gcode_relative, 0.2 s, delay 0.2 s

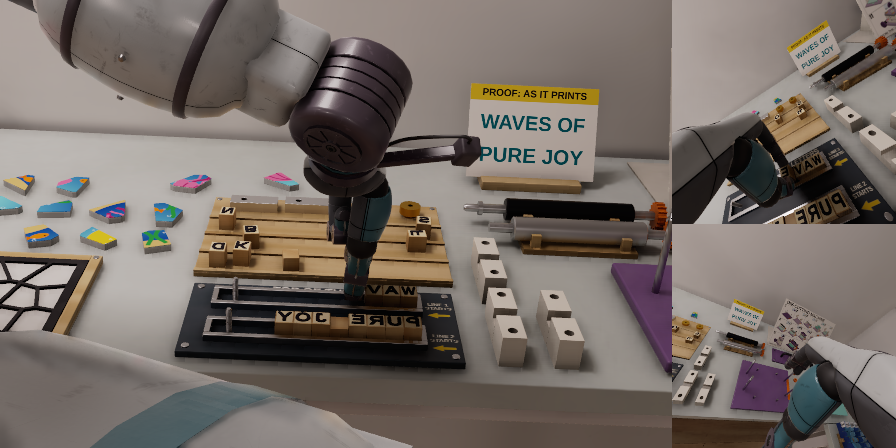R 774 -385 313, 0 0 -100, 100 0 0, 119, tips 21 -14 152, 30 130 154, 6 130 155. L 782 -10 48, 0 0 -100, -91 -42 0, 6, tips 22 -40 153, 24 -77 155, 9 -56 78. Camera 26 -273 502, 84 32 -45, 37 -93 5

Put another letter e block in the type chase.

T1 G91 G1 X0.0 Y-0.1 Z0.0
T2 G91 G1 X0.4 Y-1.5 Z-3.5 A0.0 B0.0 C0.0 S0.0
